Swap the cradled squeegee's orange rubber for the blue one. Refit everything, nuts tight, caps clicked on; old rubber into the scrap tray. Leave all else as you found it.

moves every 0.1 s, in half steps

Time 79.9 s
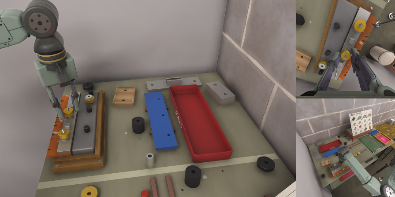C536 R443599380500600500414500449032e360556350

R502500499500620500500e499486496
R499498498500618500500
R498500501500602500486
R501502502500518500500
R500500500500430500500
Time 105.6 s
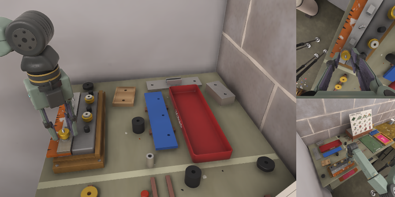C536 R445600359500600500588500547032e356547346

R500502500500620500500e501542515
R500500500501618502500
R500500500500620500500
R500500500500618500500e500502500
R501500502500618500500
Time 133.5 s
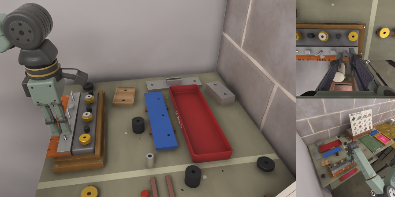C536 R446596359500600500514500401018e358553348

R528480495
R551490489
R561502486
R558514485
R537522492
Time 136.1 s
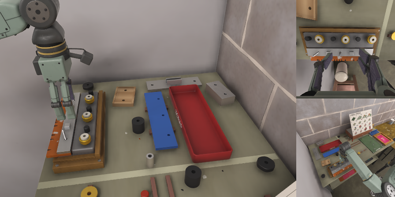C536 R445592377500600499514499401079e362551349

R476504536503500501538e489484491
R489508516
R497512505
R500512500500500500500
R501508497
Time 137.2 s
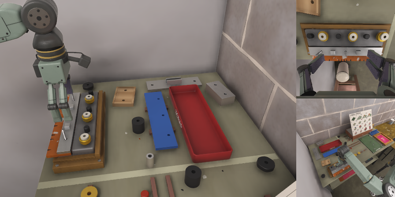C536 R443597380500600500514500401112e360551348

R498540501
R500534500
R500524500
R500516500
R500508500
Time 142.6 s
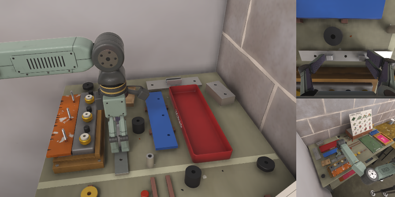C536 R478615371500600500514500401112e389558354

hold
hold
R500490500
R500472500
R500452500
R500440500
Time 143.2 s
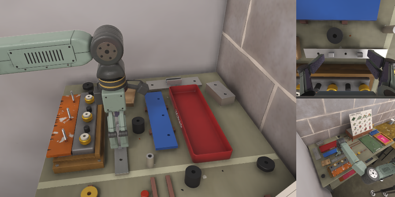C536 R478611371500600500514500401112e390555353

R492432501500508500460
R481434500502520499460
R465444503504534501460
R453454505504548501460
R441468507508560499460
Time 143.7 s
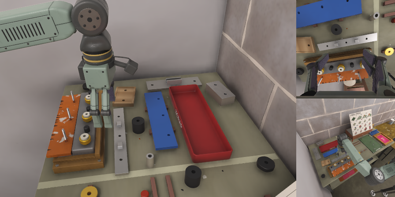C536 R471593371500600503489503401089e384548351

R433482508511568496460
R425492510518574492460
R418496513525580485460
R413496512526580478461e358562474
R413496512526576470500
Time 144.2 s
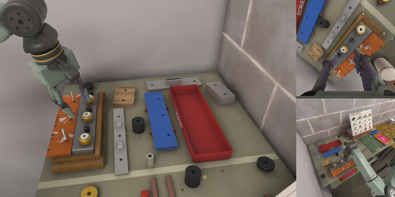C536 R450590374519597517429525434043e353555347

R417502511525568460500
R420510508525558449500
R424518507524548441500e382672401
R439524506521536436500e424676395
R451530504516526434500e468688393
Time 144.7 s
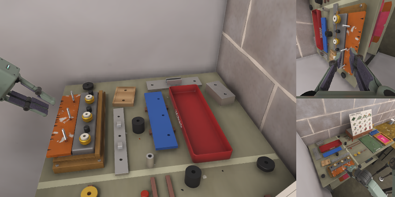C536 R429593376570569516433572484022e320596325

R461540503513516432500
R473544503512508435500
R480554503510504437500
R487556500509504444500
R498548501506502456500
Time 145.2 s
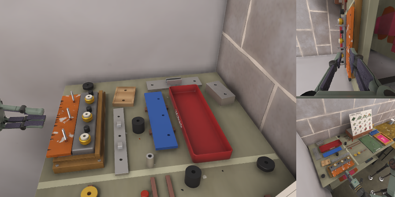C536 R421606377598514514486599498023e333643296

R509536501505500471500
R513520500502500487500
R509508501
hold
R500502500
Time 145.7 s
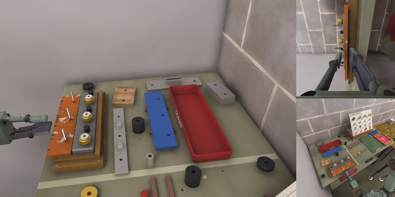C536 R423611377599500514500600500022e342651290

R500502500
hold
R503500501
R513500502
R527500504
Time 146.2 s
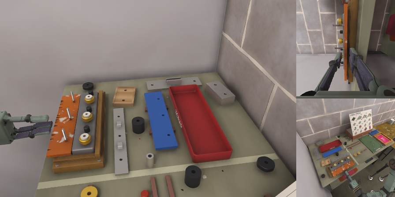C536 R424611378599500514500600500023e343651291

R531500504
R526500502
R517500501
R509500501
R504500501
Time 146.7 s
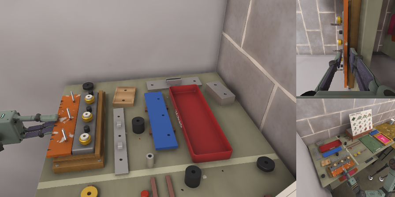C536 R430611378599500514500600500022e344651293

hold
R500500500
R500500500500500500478
hold
hold
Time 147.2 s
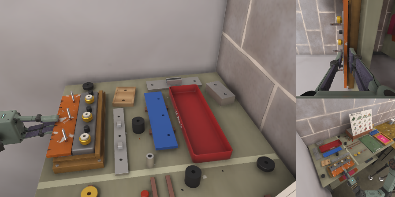C536 R430611378599500514500600500018e344651293

hold
hold
hold
hold
hold
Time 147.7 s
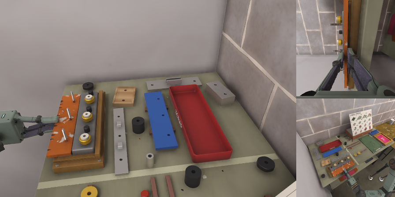C536 R431611378599500514500600500009e344651293

hold
hold
R500494500
R500488500
R500480500
R500474500
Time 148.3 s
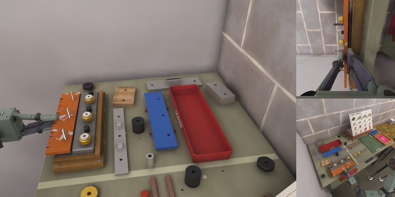C536 R431608378599501514499600500009e343650294

R500466500
R498462501
R498460501
R500462500
R500468500
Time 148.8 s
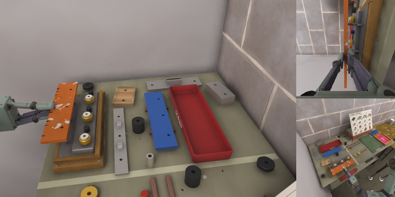C536 R430598378599501514499600500009e339646299

R500474500
R500484500
R500492500
hold
hold
hold
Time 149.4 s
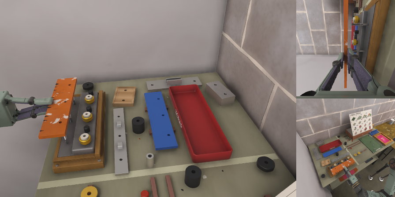C536 R430595378599500514500600500009e338644301

R506486500499500504500
R517470501498500513500
R528458501497500522500e455426560
R535456503496500527500e456408570
R549462502496502531500e471394582
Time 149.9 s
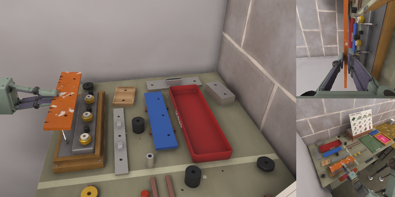C536 R436587379598516514484599498009e329629313

R567466505495500535500
R584472505496500537500
R595480506496500539500
R602490508494500540500
R606498508496500537500
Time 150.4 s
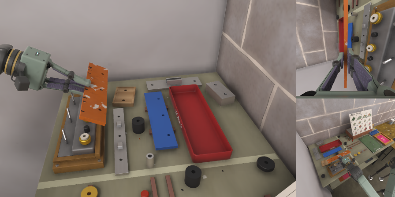C536 R459581380585552511449586493009e336593339

R609506510495500535500
R615510510495500535500
R620512510496500533500
R620512510498498530500
R615514510498498526500
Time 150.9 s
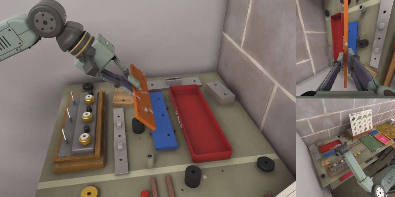C536 R491583383564577508424564490009e370567354

R617518509497500522500
R618528511498500520500
R618534511499500517500
R602534510501500515500
R578532507501500510500
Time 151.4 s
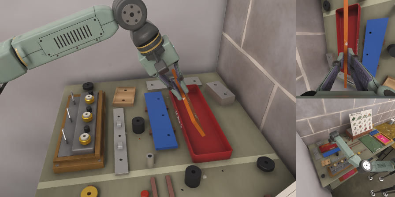C536 R523590385548588505413548489009e412560350

R549526507
R525520504
R508514504
hold
hold
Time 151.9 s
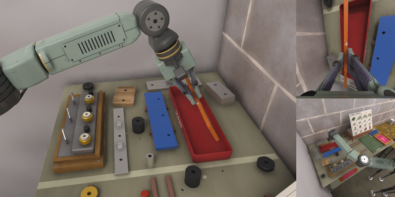C536 R530594386547588506412547490009e421561347

hold
R509514501
R518528504
R520536504
R516532503500498500500
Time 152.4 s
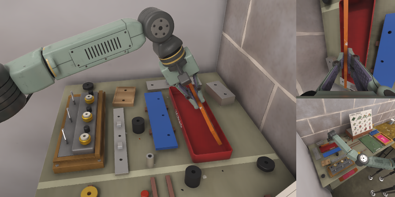C536 R533599386547588506412547490009e424563346

R511526501
R506518500
R502512499
R500506500
hold
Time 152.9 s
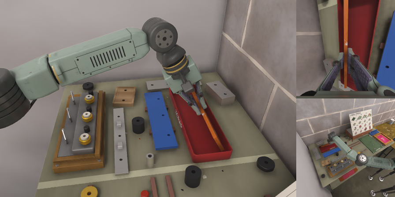C536 R534604387547588506412547489009e425565345

hold
hold
R500500500498500501513
hold
hold
hold
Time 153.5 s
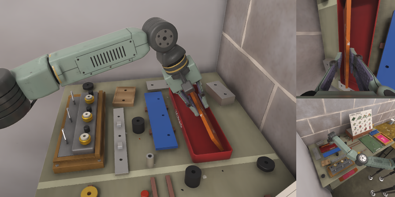C536 R534604387546588506412547489022e425565345

hold
hold
R500502500500500500510
R494508500
R487516498
R482520498
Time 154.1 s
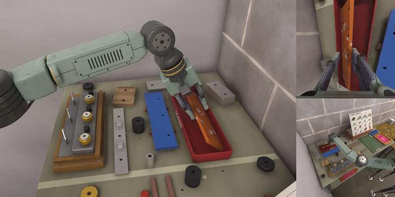C536 R533606386546588506412547489032e423566346

R485520499
R487520500
R489518499
R491506499
R491488499
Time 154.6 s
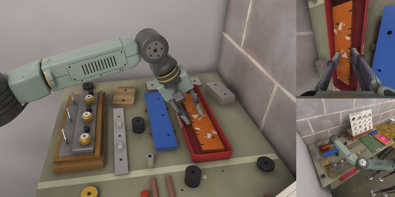C536 R530610386546588506412547489032e418569349

R487462498
R484448497
R489464499
hold
hold
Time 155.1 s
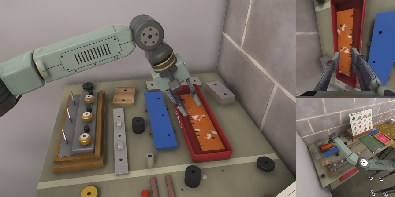C536 R527602386546588506412547489032e416565349

hold
R461474498499500511540
R423456497496500527540
R406464498494500546540
R413488498491500562536
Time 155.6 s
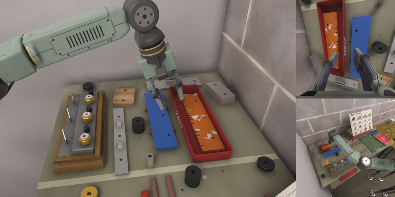C536 R511596386523597503404523488051e415557348

R447506499491500556500
R480514498495500535500
R495514497498500520500
R497508499
hold
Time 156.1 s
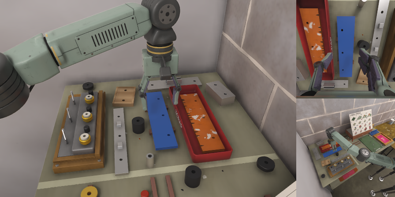C536 R506598385500600500401500487074e430555340

hold
hold
R499514511500500500494
R497530522
R495542523
R496548518
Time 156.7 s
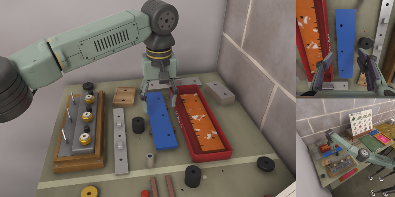C536 R506604389500600500401500487069e431558341

R498544511
R499536504
R501520502
R500510500
R500504500
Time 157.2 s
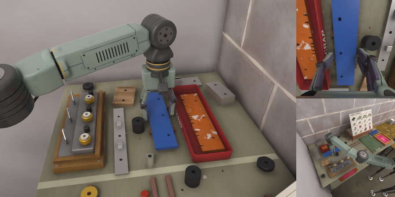C536 R505612390500600500401500487069e430562342

hold
R500500500500500500477
hold
hold
hold
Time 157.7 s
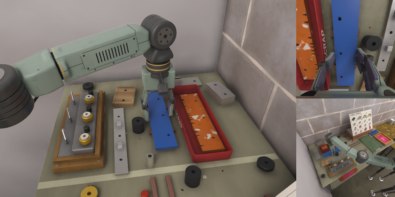C536 R505612390500600500401500487059e430562342

hold
hold
hold
hold
R500486500
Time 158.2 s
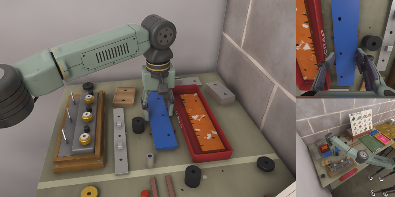C536 R505612390500600500401500487059e430562342

R497472499
R484452497
R465440495
R434432491
R405434488
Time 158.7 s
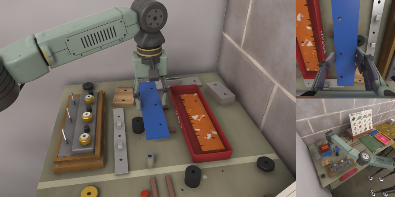C536 R498599389500600501401500487059e420555346

R394442487
R392452486
R394466485
R391474484
R391484484
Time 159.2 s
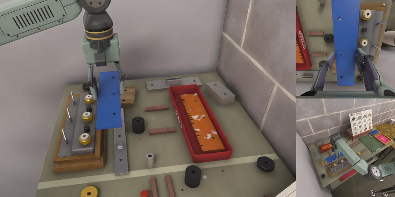C536 R468588385500600501401500487059e387548351

R394494485498498501500
R392506486
R396514487
R420518489
R451516493
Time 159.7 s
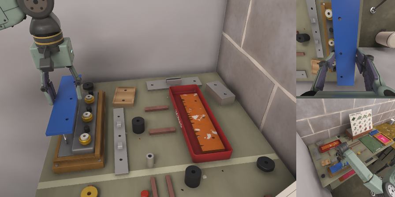C536 R442589382501600501401501486059e360550348

R478516497e480492492
R494514500e491484492
R500508500e499494498
R500506500
hold
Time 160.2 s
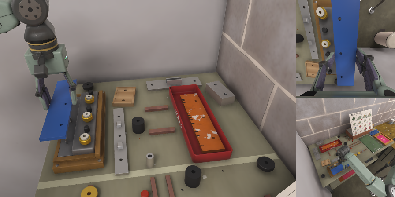C536 R439593381500600500401500486059e357549347

hold
hold
R500502500
R502504499
R502506499
R500506500
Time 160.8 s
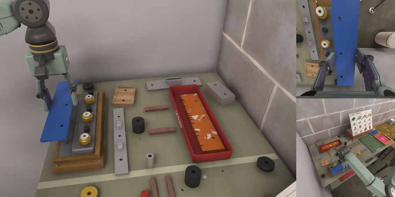C536 R439594381500600500401500486059e357550347

R500508500
R500508500
hold
hold
hold
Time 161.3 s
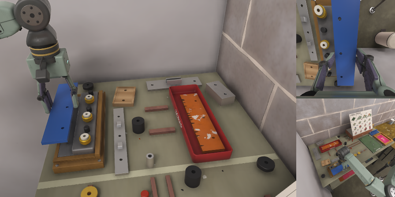C536 R439595381500600500401500486059e357550347

R498510501
R500522500
R500526500
R500526500
R500522500
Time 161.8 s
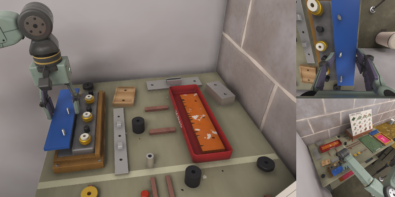C536 R439602381500600500401500486059e356553348

R500518500
R500512500
R500506500
hold
hold
hold
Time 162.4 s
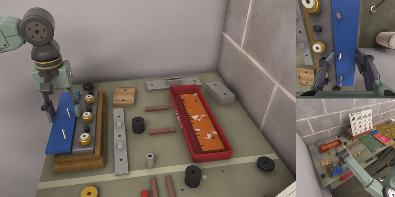C536 R439604381500600500401500486059e356554348

R500500500500502500510
R500500500500502500507
R500500500500500500500
hold
R500494500
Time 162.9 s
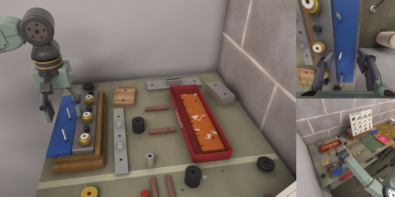C536 R439604381500600500401500487066e356554348

R500482500
R500470500
R500458500
R509456497500490500540
R527464491500474500540
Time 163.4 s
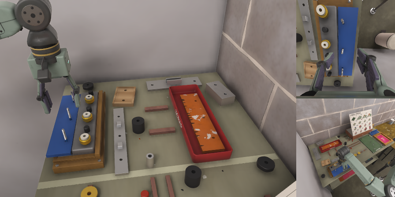C536 R441594381500600500402500481068e357550348

R556468483500448500540
R590474472498416501540
R613490466500396500535
R619520464500390500500
R599536469500390500500e582498506
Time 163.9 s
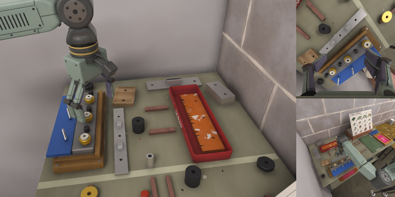C536 R467593373499600499450499413107e378542349

R569538479502388499500e557512506
R540536488502402499500
R513532496499434498500
R502526499499462498500
R498518501
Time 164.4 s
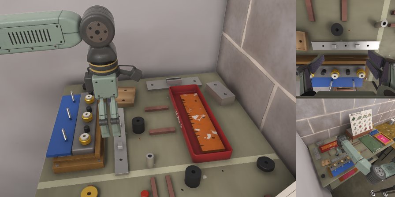C536 R474601370500600500513500401113e387544350

R500510500
R500504500500500500500
hold
hold
R507512502
R514526504
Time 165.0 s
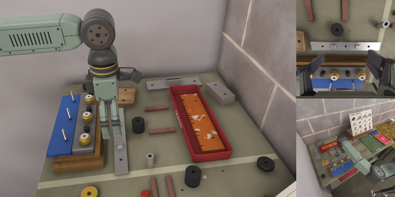C536 R474602370500600500514500401113e387545350

R516538503
R515544501
R508542499
R504534501
R501520502
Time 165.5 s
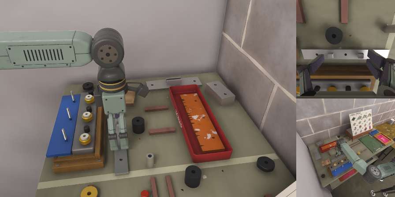C536 R478614371500600500514500401113e390550352

R500510500
hold
hold
R500500500500500500473
hold
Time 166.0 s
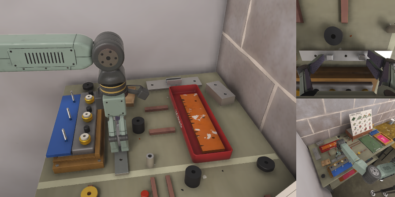C536 R478615371500600500514500401112e390551352

hold
hold
hold
hold
hold
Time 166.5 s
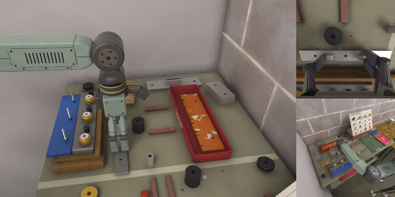C536 R478615371500600500514500401101e390551352

hold
hold
hold
R500488500
R500472500
R500450500
